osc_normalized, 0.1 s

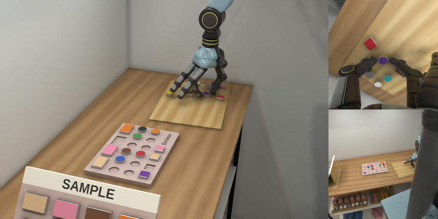R 535 -319 33, 0 0 -100, 87 50 0, 34, tips 0 -30 176, 30 124 157, 0 28 178, -30 125 157. Camera 583 1146 694, 7 -89 -46, -100 -9 3

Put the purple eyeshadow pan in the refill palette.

[-0.001, 0.001, -0.005, 0.000, 0.000, 0.000, 0.55, 0.000, 0.000, 0.000, 0.000, 0.000, 0.000, 0.000, 0.000, 0.000, 0.000, 0.000, 0.000]
